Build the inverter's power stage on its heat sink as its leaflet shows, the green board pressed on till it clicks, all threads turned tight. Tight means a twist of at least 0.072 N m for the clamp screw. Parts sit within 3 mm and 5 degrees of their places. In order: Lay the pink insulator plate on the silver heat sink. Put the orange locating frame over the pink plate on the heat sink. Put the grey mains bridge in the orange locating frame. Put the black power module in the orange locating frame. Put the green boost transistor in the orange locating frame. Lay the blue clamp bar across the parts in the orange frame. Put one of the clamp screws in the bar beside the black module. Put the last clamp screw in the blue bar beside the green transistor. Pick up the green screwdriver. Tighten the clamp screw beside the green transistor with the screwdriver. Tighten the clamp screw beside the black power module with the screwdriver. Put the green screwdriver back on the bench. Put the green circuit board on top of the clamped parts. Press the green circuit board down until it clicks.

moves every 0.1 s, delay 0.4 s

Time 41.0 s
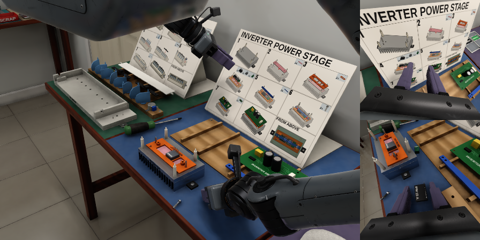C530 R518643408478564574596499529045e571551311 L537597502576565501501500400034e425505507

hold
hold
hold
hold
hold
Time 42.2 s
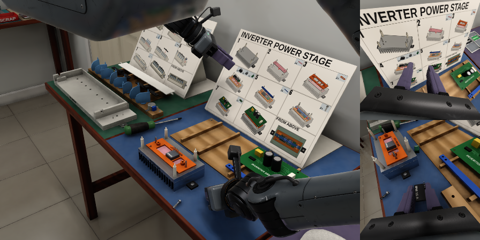C530 R518643408478564574596499529027e571551311 L537597502576565501501500400034e425505507

R490470511500497500500
R482474521500494500500
R472480531500492500500
R465486538500490500500
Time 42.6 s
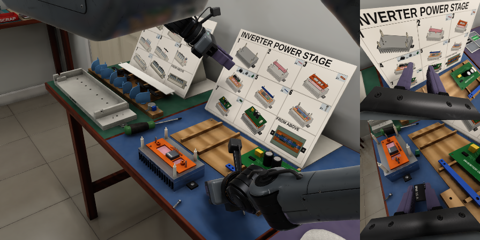C530 R518637408478564574596499529027e572549309 L537597502576565501501500400034e425505507

R462489541500489501500
R463489542500488501500
R465491540500489500500
R468493536501490500500
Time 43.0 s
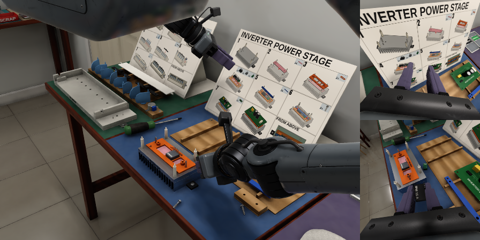C530 R511626417473564572593499536027e574549314 L537597502576565501501500400034e425505507

R474501528501492500500
R483509519500495501500
R491516509500497501500
R497519502
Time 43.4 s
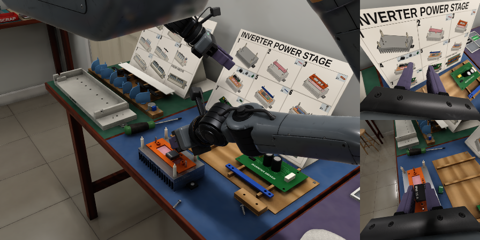C530 R494622435460564566586500552027e571556333 L537597502576565501501500400034e425505507

R499517499
R500511500
R501505501
R501501500
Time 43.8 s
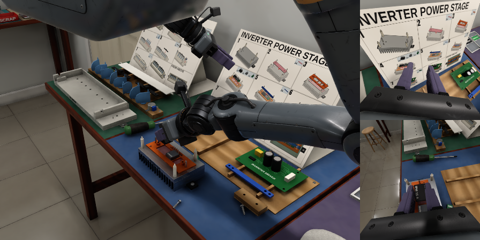C530 R486625444454563563581500559027e566559345 L537597502576565501501500400034e425505507

hold
hold
R500500500
R500501500501500500500
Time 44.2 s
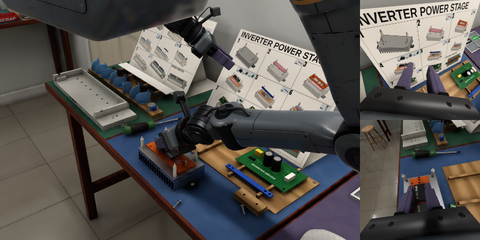C530 R486630444454563563581500559027e564561345 L537597502576565501501500400034e425505507

R500504499
R499505499
R499505500
R500504500
hold
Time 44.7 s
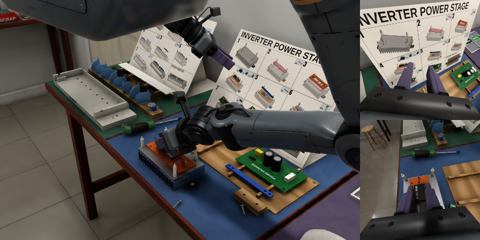C530 R486630444454563563581499559027e564561345 L537597502576565501501500400034e425505507

hold
hold
R500500500500500500510
R500500500500500500509
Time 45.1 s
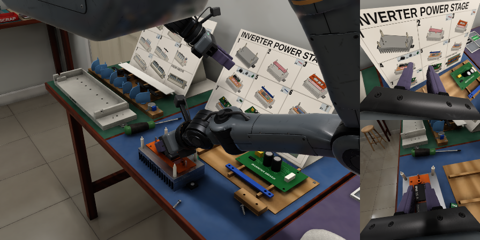C530 R486632444454562563581499559027e563561345 L537597502576565501501500400034e425505507

hold
hold
hold
hold
hold
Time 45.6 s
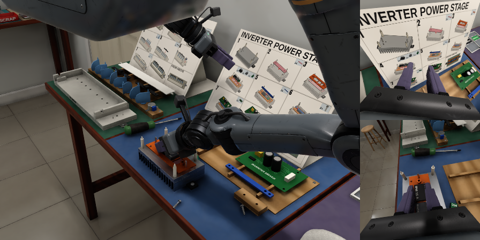C530 R486632444454562563581499559027e563561345 L537597502576565501501500400034e425505507

hold
R500495500500501500500
R501488500498502500505
R505485500492507502500
R510485502486514503509
R514491503479522504500
